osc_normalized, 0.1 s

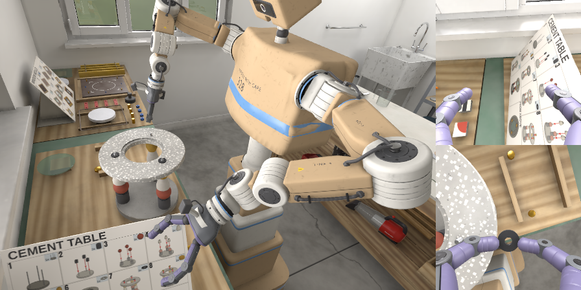R 405 -232 1078, 21 -7 -98, -33 -94 0, 21, tips 0 -19 130, 0 19 130. L 516 382 1103, 81 0 -58, 0 -100 0, 98, tips 0 58 146, 0 -57 146. Base. Camera 572 700 1634, -38 -72 -59, -91 41 8

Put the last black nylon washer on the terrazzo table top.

[-0.002, 0.085, 0.009, 0.002, -0.002, 0.036, 0.89, 0.000, 0.000, 0.000, 0.000, 0.000, 0.000, 0.001, 0.004, -0.002, 0.000, 0.000, 0.000, -0.56, 0.000, 0.000, 0.000, 0.000, 0.000, 0.000, 0.000, 0.000, 0.000]
